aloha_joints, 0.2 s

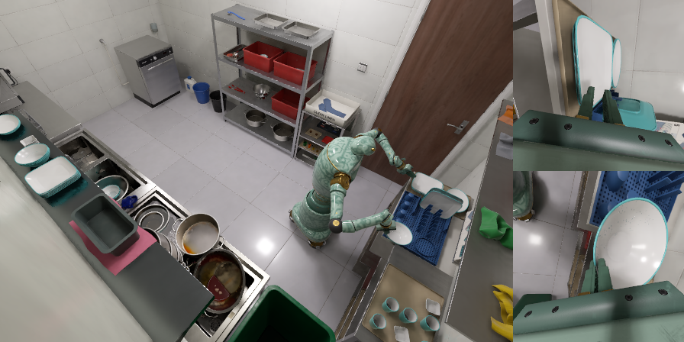R joints 64 78 -39 120 117 -100 137, 479 -350 987, 35 19 -92, 85 34 40, 2. L joints 62 71 -71 118 22 -56 -13, 595 342 904, 90 1 -45, 43 -30 85, 17. Torso joints 253. Base. Camera 98 -1433 2499, -31 56 -76, 87 49 1
[1.080, 1.236, -1.234, 2.064, 0.380, -0.975, -0.232, 0.15, 1.116, 1.353, -0.679, 2.096, 2.041, -1.739, 2.397, 0.02, 0.253, 0.000, 0.000, 0.000]

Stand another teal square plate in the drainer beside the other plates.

[1.013, 1.334, -1.218, 1.953, 0.312, -0.619, -0.184, 0.15, 1.115, 1.355, -0.678, 2.098, 2.039, -1.735, 2.396, 0.00, 0.253, 0.000, 0.000, 0.000]
